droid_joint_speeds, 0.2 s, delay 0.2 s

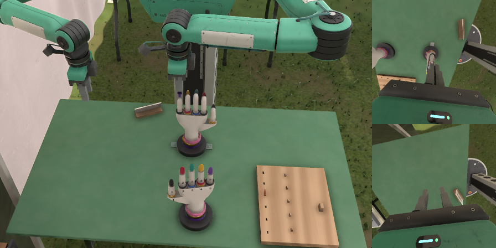R joints 72 62 -79 129 -99 91 -28, 435 -260 198, -1 1 -100, -100 -8 1, 31. L joints 93 25 -93 119 -86 87 9, 429 27 255, -5 -1 -100, -100 -9 5, 1. Torso joints 660. Base. Camera 1388 207 1094, -69 -12 -71, -16 99 -1

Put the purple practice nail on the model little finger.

[0.00, 0.00, 0.00, 0.00, 0.00, 0.00, 0.00, 0.72, -0.03, -0.02, -0.05, 0.03, -0.09, -0.03, 0.06, 1.00, 0.000, 0.000, 0.000, 0.00]
